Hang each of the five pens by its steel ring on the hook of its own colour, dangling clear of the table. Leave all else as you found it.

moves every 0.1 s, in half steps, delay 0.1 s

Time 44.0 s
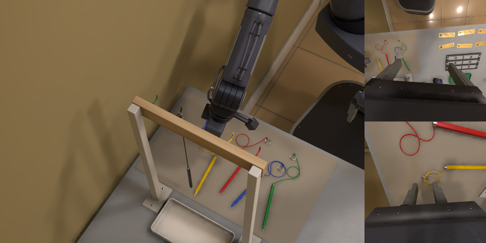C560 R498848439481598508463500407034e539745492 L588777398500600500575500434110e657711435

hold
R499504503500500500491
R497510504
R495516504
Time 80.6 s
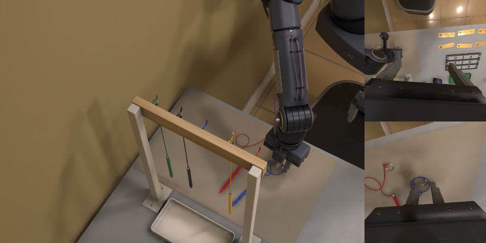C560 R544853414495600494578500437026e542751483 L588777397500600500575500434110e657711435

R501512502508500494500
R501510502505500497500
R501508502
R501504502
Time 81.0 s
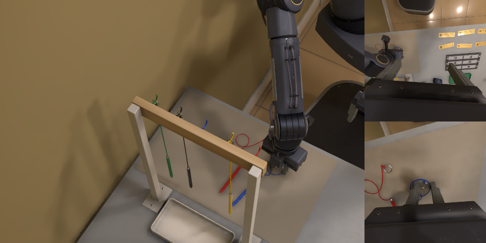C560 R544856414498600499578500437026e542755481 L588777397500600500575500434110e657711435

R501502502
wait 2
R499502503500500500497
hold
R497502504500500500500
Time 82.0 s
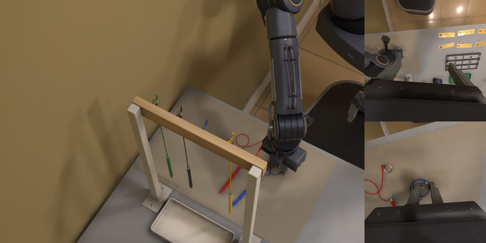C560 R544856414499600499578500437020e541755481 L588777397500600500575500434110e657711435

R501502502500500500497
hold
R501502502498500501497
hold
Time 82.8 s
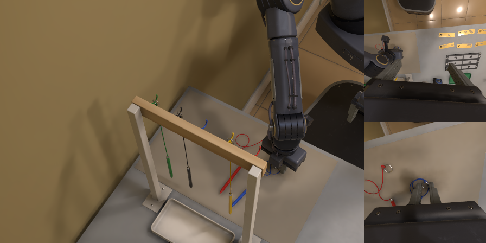C560 R544854414499600499578500437017e542754482 L588777397500600500575500434110e657711435

R494434492490498507500e502464521
R492416488487498511500e505454529
R488404486484498512500
R486392480482496513500
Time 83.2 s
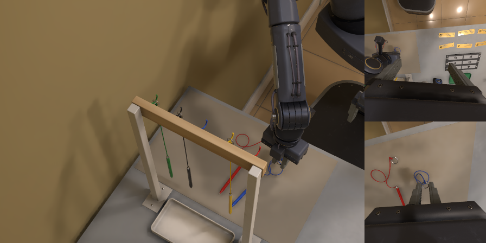C560 R543842412494600493578500438017e542747486 L588777398500600500575500434110e657711435

R483392479483496515500
R481392476483498515500
R481392474482498513500
R478394473482496513500e510470524
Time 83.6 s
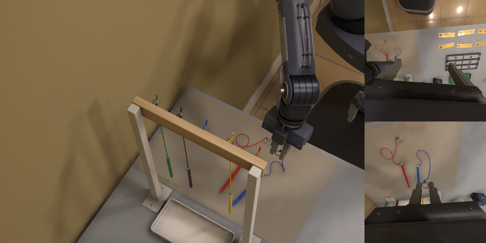C560 R538815406482596477580500440017e548732495 L588777397500600500575500434110e657711435

R478392473480496514500e509476522
R475392472480498514500
R477392471482498513500
R475392472482496513500
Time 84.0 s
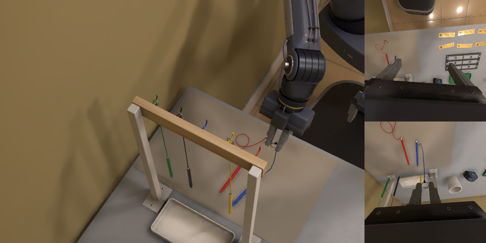C560 R533792400474589463581500442017e550727499 L588777398500600500575500434110e657711435

R473394473480496514500
R472392476480496514500
R472388478480496514500
R472392483479498512500
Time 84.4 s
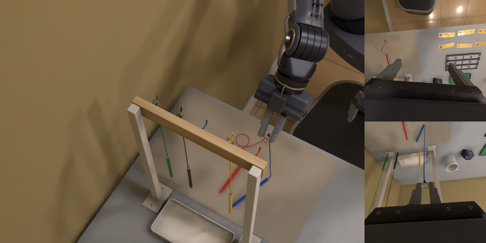C560 R527771394467581452583500444017e553724501 L588777397500600500575500434110e657711435

R467394487479498512500
R462398494479496512500e495498507
R453402500481496511500
R443424510483498511500
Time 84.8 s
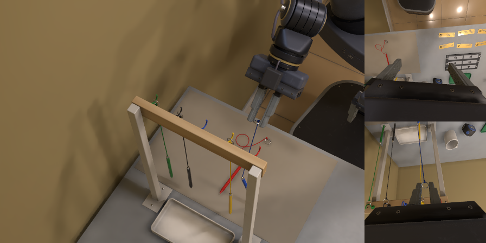C560 R519745391461568438585500447017e553722503 L588777397500600500575500434110e657711435

R439446512485498510500
R440464509487498509500
R444482503488500508500
R454494496492500506500
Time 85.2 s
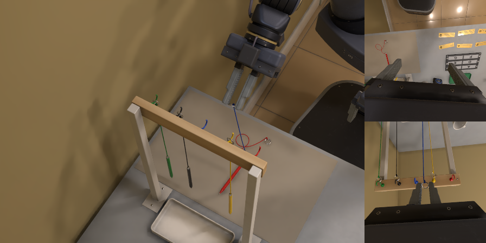C560 R505734392458559431585500448017e550724505 L588777398500600500575500434110e657711435

R463496493
R477498494
R487500495
hold
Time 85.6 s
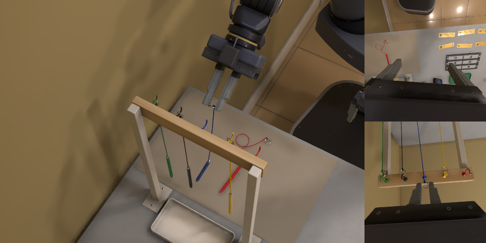C560 R498734391457556430585500448017e548727502 L588777397500600500575500434110e657711435

R501500502
hold
hold
hold
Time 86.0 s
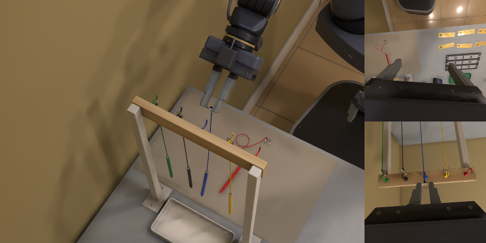C560 R497734390457556429585500448017e548727502 L588777398500600500575500434110e657711435

hold
hold
hold
hold
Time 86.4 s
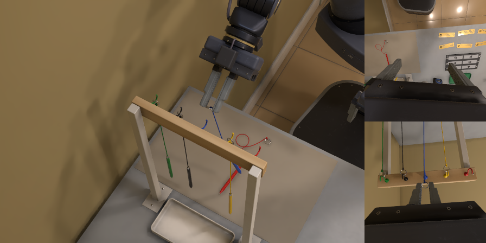C560 R497734390457556430585500448017e548727502 L588777398500600500575500434110e657711435

hold
hold
hold
hold
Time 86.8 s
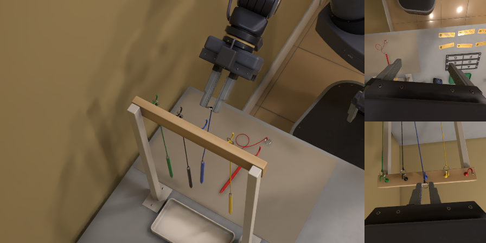C560 R497734390457556430585500448017e548727502 L588777398500600500575500434110e657711435

hold
hold
hold
hold
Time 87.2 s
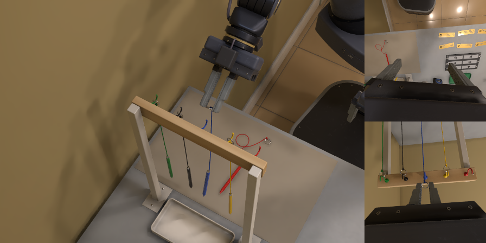C560 R497734390457556430585500448017e548727502 L588777398500600500575500434110e657711435

hold
hold
hold
hold
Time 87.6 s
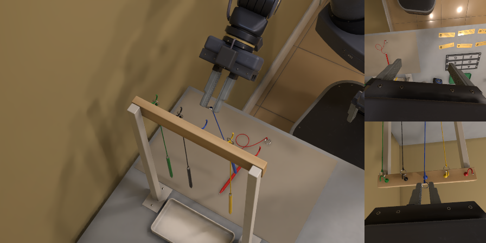C560 R497734390457556430585500448017e548727502 L588777398500600500575500434110e657711435

hold
hold
hold
hold
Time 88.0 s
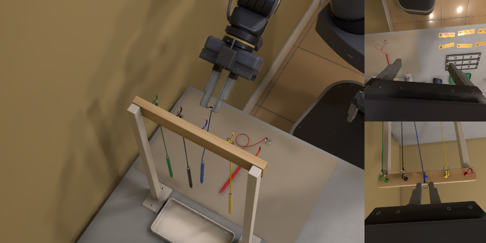C560 R497734390457556430585500448017e548727502 L588777398500600500575500434110e657711435

hold
hold
hold
hold
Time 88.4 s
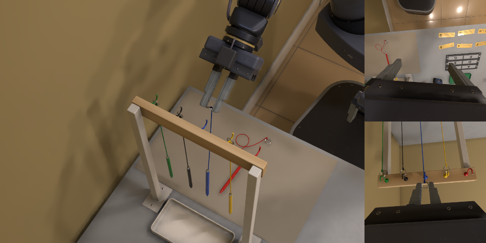C560 R497734390457556430585500448017e548727502 L588777398500600500575500434110e657711435

hold
hold
hold
hold
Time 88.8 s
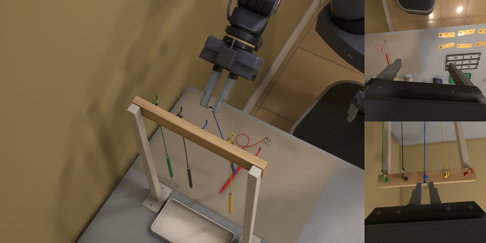C560 R497734390457556430585500448017e548727502 L588777398500600500575500434110e657711435

hold
hold
hold
hold
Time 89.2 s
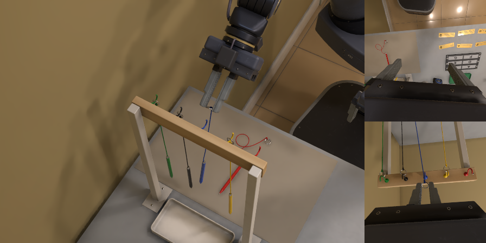C560 R497734390457556430585500448017e548727502 L588777398500600500575500434110e657711435

hold
hold
hold
hold
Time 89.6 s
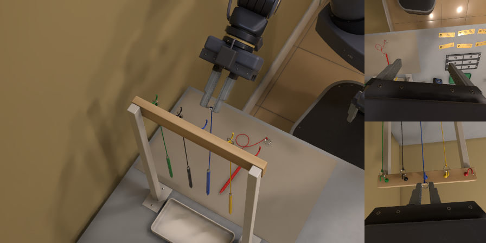C560 R497734390457556430585500448017e548727502 L588777398500600500575500434110e657711435

hold
hold
hold
hold
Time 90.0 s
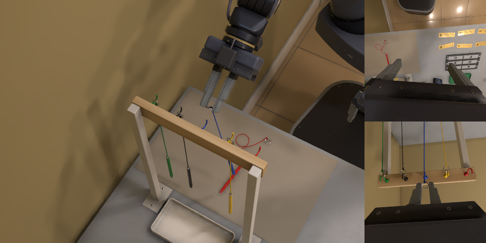C560 R497734390457556430585500448017e548727502 L588777398500600500575500434110e657711435

hold
hold
hold
hold
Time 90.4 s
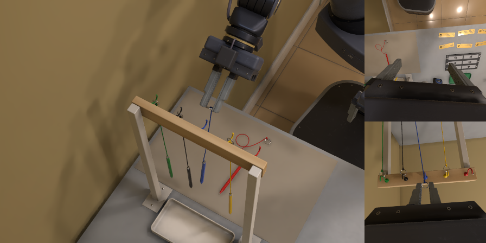C560 R497734390457556430585500448017e548727502 L588777398500600500575500434110e657711435

hold
hold
hold
hold
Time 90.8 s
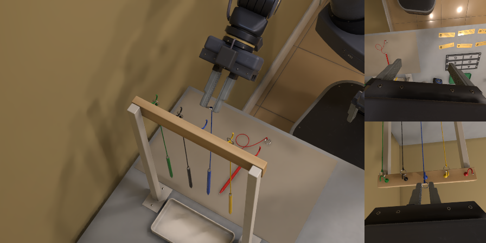C560 R497734390457556430585500448017e548727502 L588777398500600500575500434110e657711435

hold
hold
hold
hold
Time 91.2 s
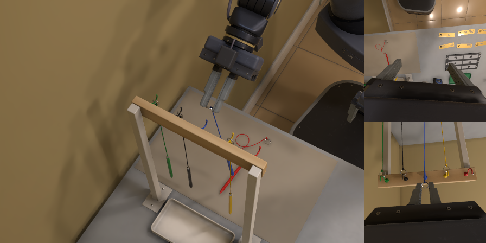C560 R497734390457556430585500448017e548727502 L588777398500600500575500434110e657711435

hold
hold
hold
hold
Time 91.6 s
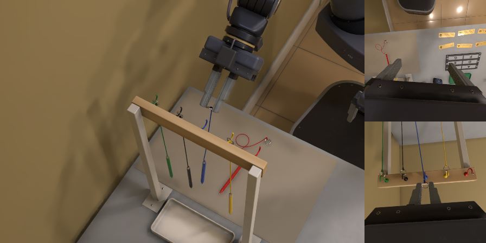C560 R497734390457556430585500448017e548727502 L588777398500600500575500434110e657711435

hold
hold
hold
hold
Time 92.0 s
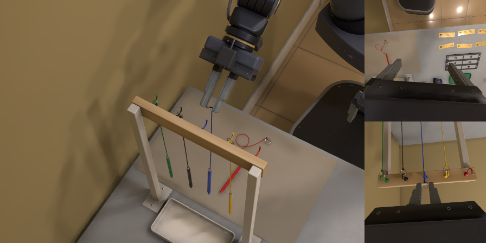C560 R497734390457556430585500448017e548727502 L588777398500600500575500434110e657711435

hold
hold
hold
hold
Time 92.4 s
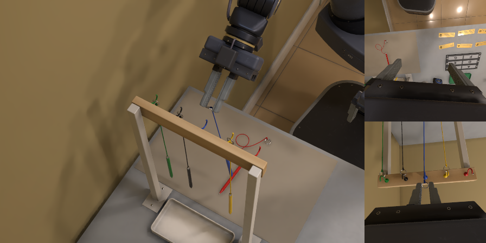C560 R497734390457556430585500448017e548727502 L588777398500600500575500434110e657711435

hold
hold
hold
hold
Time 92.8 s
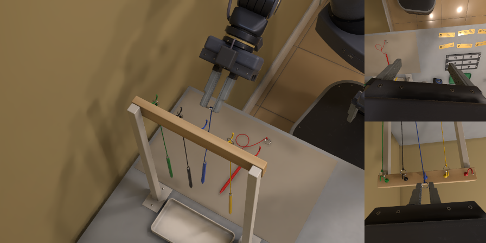C560 R497734390457556430585500448017e548727502 L588777398500600500575500434110e657711435

hold
hold
hold
hold
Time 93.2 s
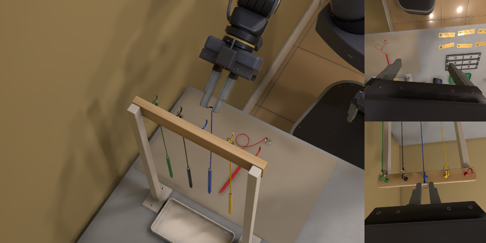C560 R497734390457556430585500448017e548727502 L588777398500600500575500434110e657711435

hold
hold
hold
hold
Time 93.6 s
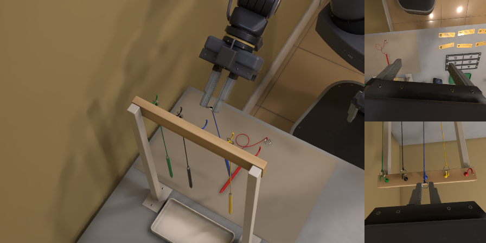C560 R497734390457556430585500448017e548727502 L588777398500600500575500434110e657711435

R503504501502500499500
R502510499506500495500
R497514495510500493500
R497520490512500492500
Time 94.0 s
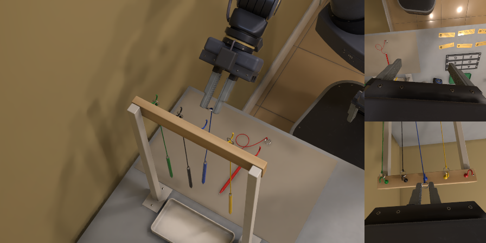C560 R497736390458559431585500448017e548729498 L588777398500600500575500434110e657711435

R497522490509500496500
R496520493
R498516496
R499516498500500500500
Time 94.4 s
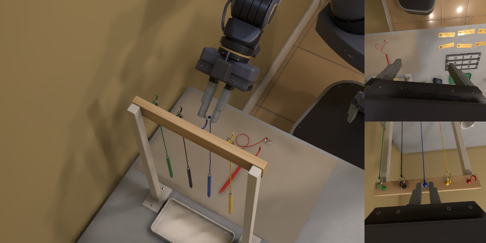C560 R496741388460564434585500448017e549733493 L588777397500600500575500434110e657711435

R500514500
R501510502
R501506502
hold
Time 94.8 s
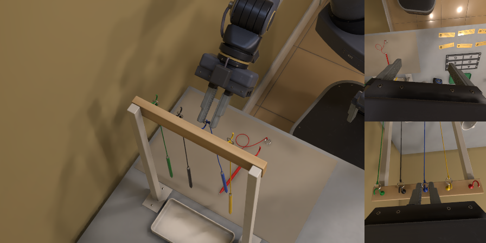C560 R496743387460564435585500448017e548733494 L588777397500600500575500434110e657711435

R504502503
hold
R502498504
hold
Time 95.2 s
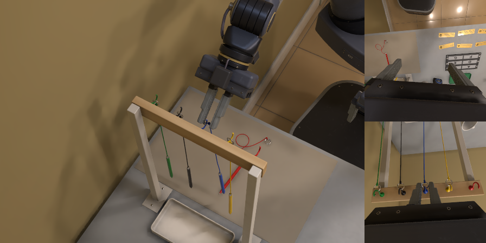C560 R496744387460564435585500448017e548733494 L588777398500600500575500434110e657711435

hold
hold
hold
hold
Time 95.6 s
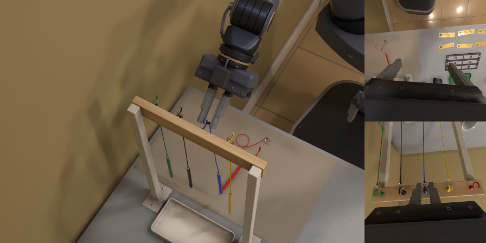C560 R496744387460564435585500448017e548733494 L588777398500600500575500434110e657711435

hold
hold
R501498502500500500517
hold
